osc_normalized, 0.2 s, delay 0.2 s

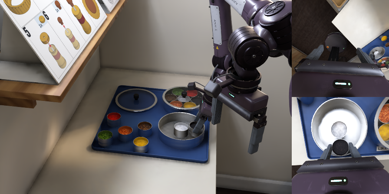R 123 -481 60, 26 -22 -94, -65 -76 0, 55. L 369 -72 397, 0 0 -100, 0 -100 0, 110. Base. Camera 880 387 908, -44 -72 -54, -86 52 1

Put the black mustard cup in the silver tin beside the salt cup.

[-0.002, 0.001, -0.004, 0.000, 0.000, 0.000, -0.27, 0.000, 0.000, 0.000, 0.000, 0.000, 0.000, -1.00, 0.000, 0.000, 0.000]
